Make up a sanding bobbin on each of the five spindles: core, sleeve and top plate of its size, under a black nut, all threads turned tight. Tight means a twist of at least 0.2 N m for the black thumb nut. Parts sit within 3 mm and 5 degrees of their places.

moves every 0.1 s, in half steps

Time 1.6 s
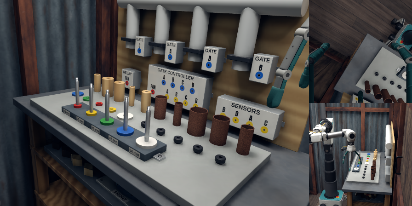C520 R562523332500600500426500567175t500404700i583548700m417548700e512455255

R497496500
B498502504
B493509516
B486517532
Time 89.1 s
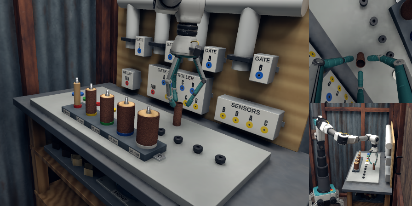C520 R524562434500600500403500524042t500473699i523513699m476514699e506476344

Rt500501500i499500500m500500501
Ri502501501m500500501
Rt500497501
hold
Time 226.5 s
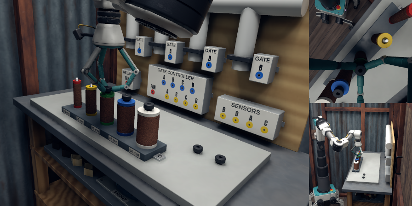C520 R470557417500600500563500578020t500484666i514508666m486508666e502491332

R496498498500648500500
R497498500500648500500
R497498500500648500500
R497498500500648500500e489526495
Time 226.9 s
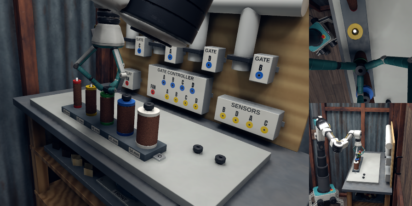C520 R470557417500600500600500504020t500484666i514508666m486508666e501494332

R497498500500648500500
R497498500500642500500
R497498500500602500500
R497498500500556500500
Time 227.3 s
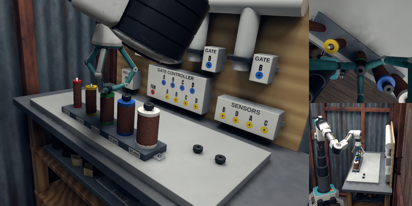C520 R470557417500600500578500437020t500484666i514509666m486508666e499499332

Rt500508496i490493494m510494495
Rt500506497i492494495m508495496
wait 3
Rt500505498i494496497m506496497
R497498500500494500500t500502499i498498499m502499499
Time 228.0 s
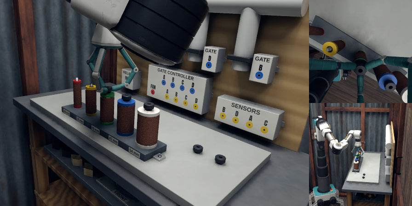C520 R470557417500600500575501434021t500483667i514508666m485508666e499500332

R497498500500476500500t500499500i501500500m499500500
R497498500500450500500t500499500i501501500m499501500
R496498498500414500500t500498500i502501500m499501500
R496498498500384500500t500498500i502501500m498501500
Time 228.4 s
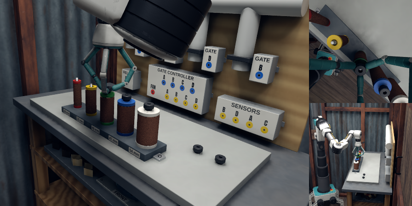C520 R470557417499600500592501461025t500481667i516510667m483509667e500498332

R497498500500362500500t500496500i503501500m497502500
R497496500500354500500t500497500
R497496500500352500500i502501500
R497496500500350500500
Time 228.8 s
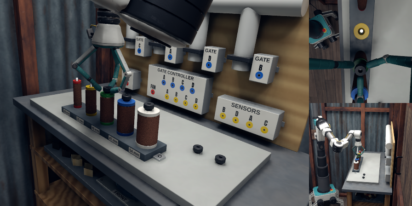C520 R470557417499600500591501541031t500478667i519511667m481511667e501494332

R496498498500350500500t500499501m499501501
R497496500500350500500
R497498500500352500500i500500501
R497496500500352500500
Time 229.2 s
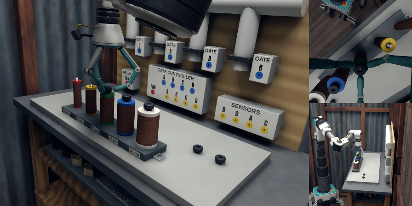C520 R470557417500600499529501596033t500477668i520511667m480511668e502491333

R496498498500352500500
R496496498500350500500
R496498498500350500500
R497498500500350500500
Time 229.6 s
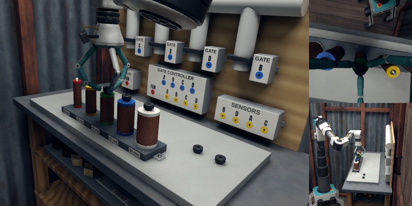C520 R470557417500600499447501585033t500477668i519511668m480512668e503489333

R497498500500350500500
R497498500500352500500
R498498497500352500500
R497496500500352500500
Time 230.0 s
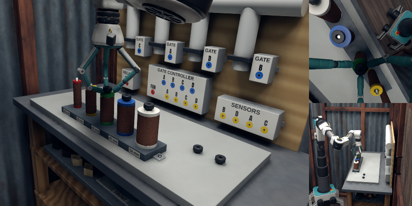C520 R470557417500600500401500515033t500477668i519511668m480512668e504487333

R497498500500350500500
R497498500500350500500
R497498500502350499500
R498496497502350499500
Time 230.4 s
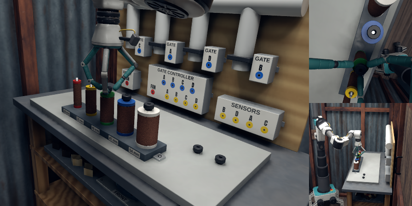C520 R470557417500600500424500435033t500477668i519511668m480512668e504485333

R496496498500352500500
R497496500500352500500
R497498500500352500500
R497498500500358500500
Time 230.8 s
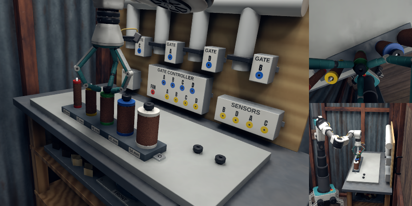C520 R470557417500600500498500400033t500477668i519511668m480512668e504484333

R498498497500398500500
R496498498500444500500
R497498500
hold
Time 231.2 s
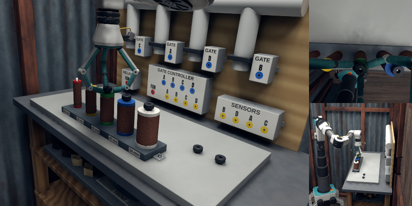C520 R470557417500600500533500405033t500477668i519511668m480512668e505483333

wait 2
Rt500505500i495497500m504498500
R497496500500502500500
R497496500500506500500t500505500i495497500m504497500
R497498500500512500500t500505500i499500500m504497500
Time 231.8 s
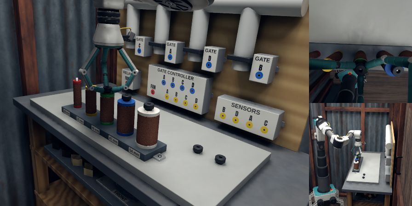C520 R470557417500600500532500405025t500481668i516509668m483510667e505483333

R497498500500528500500t500505500i500500499m504497500
R496498498500552500500t500502499i496498498m502499499
R498498497500586500500t500505496i491495495m506496496
R498498497500616500500t500508494i488493494m509494494
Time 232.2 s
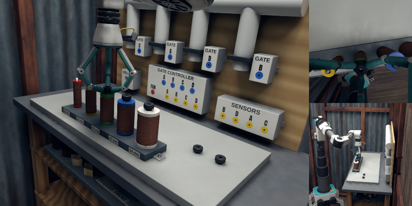C520 R470557417500600500507500400021t500483668i515508668m485509668e505483333

R499498498500636500500i489494494
R496498498500646500500i490495495
R496498498500648500500t500509495i489494494m510494494
R496496498500648500500i488494493m511493493
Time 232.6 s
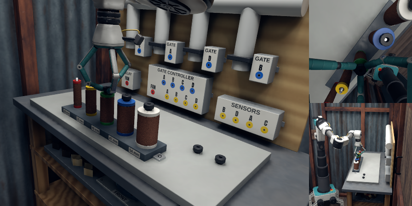C520 R470557417500600500433500426020t500484667i514508667m486508667e504484332

R496496498499648498500t500511494i486493493m512493493
R497496500499650498500
R497496500500650500500i487493493
R497496500500648500500
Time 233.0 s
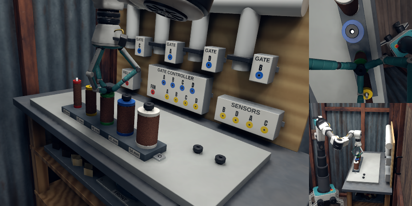C520 R470557417500600500400500502020t500484667i514508667m486508667e504486333

R497496500500648500500
R497496500500648500500
R496496501500648500500
R497496500500648500500
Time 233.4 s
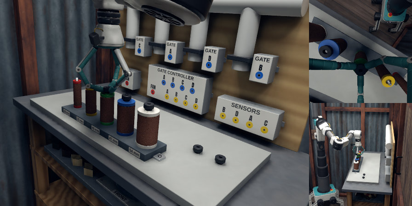C520 R470557417500600500435500576020t500484667i514508667m486509667e503488332

R497496500500648500500
R497496500500650500500
R497496500499650498500
R497496500500648500500
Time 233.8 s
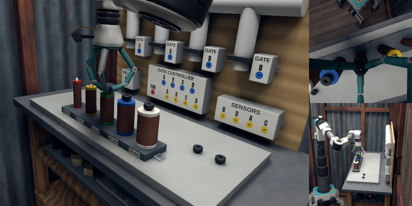C520 R470557417500600500514500599020t500484667i514508667m486509667e503490332

R497496500500648500500
R497496500500648500500
R497496500500648500500
R497496500500648500500e492520493
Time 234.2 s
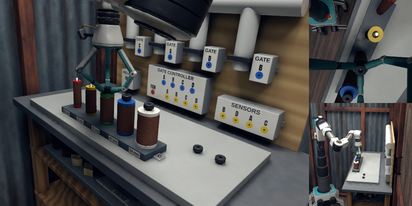C520 R470557417500600500584500555020t500484667i514508667m486508667e502492332

R497496500500648500500
R497496500500648500500
R499496498500650500500
R497496500500642500500
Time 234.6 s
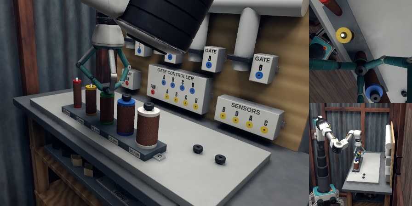C520 R470557417500600500596500473020t500484667i514508667m485508667e500497332

R499496498500602500500
hold
Rt500508495i489494494m511494493
R497496500500504500500t500507497i491495496m509495495
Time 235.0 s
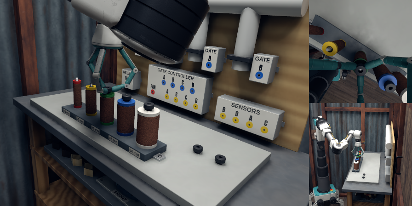C520 R470557417500600500576500435020t500484667i514508667m486508667e499499332

Rt500508496i489494495m510494494
Rt500507497i491495496m509495495
Rt500503498i495497498m505497498
Rt500500499i499500500m501500500
R496498498500488500500t500499500i501500500m499500500
R496498498500468500500t500499500i501501500m499501500
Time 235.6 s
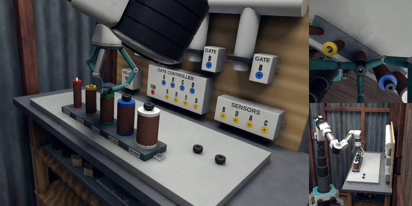C520 R470557417500600500576500435023t500482667i515509668m484509668e499499332

R496498498500434500500t500498500i502501500m498501500
R497498500500402500500t500497500m498502500
R497498500500376500500t500495500i505502499m497502500
R497496500500364500500t500497500i503502499
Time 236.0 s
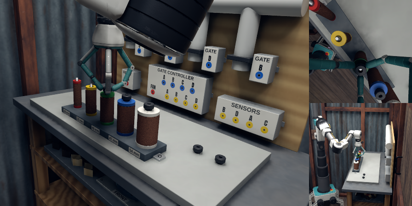C520 R470557417500600500597500477029t500479667i518510668m482511668e500497332

R498496497500360500500m498501500
R497496500500358500500
R496498498500358500500
R497498500500358500500
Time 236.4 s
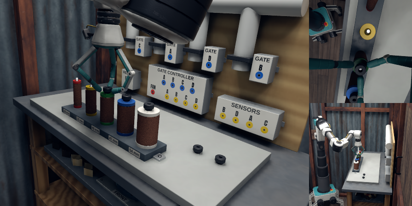C520 R470557417500600500584500554033t500477667i520512667m480512668e502493332

R497498500500358500500
R497496500500358500500
R497496500500358500500
R496498498500358500500
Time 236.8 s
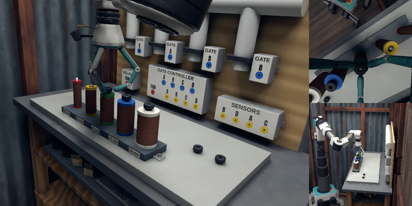C520 R470557417500600500528500596033t500477667i520512667m480512668e503490332

R496498498500358500500
R496498498500358500500
R497498500500358500500
R497496500500358500500
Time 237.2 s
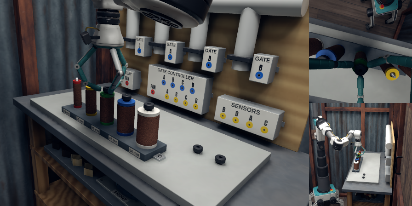C520 R470557417500600500441500581033t500477667i520512667m480512668e503488332

R497498500500358500500
R497498500500358500500
R497498500502384499500
R497498500502426499500
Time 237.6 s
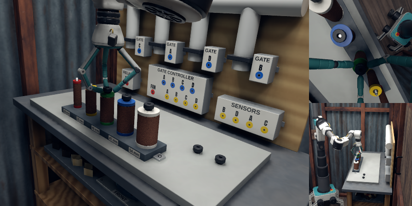C520 R470557417500600500401500514033t500477667i520512667m480512668e504486333

hold
hold
hold
hold
R498496497t500502500i498499500m502498500
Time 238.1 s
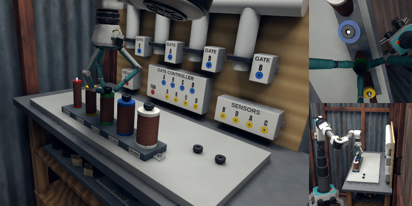C520 R470557418500600500400500500033t500477667i520512667m480512668e504486332

R498494497500502500500t500505500i496497500m504497500
R498494497500506500500m504498500
R496494498500512500500t500505500i496497500m505498500
R497496500500528500500t500505500i496498500m505498500
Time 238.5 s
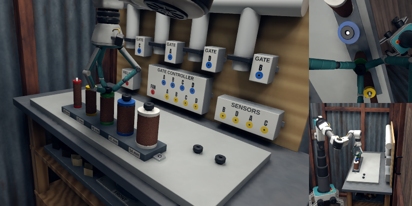C520 R470557417500600500400500503024t500482667i516509667m484509668e504485332

R497496500500548500500t500504498i495498498m505497497
R496498498500582500500t500512492i486492491m514491490
R496498498500610500500t500519486i477488484m522486483
R496496498500630500500t500519486i477487483m523486483
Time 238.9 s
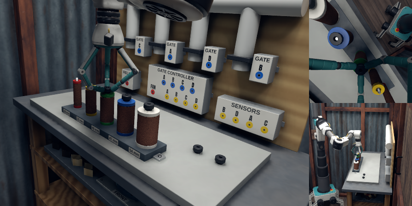C520 R470557417500600500409500541020t500485666i515508667m486509667e504486332

R496496498500638500500t500519487i476487483m523485483
R497496500500640500500t500518488
R497494500500640500500
R497494500500640500500
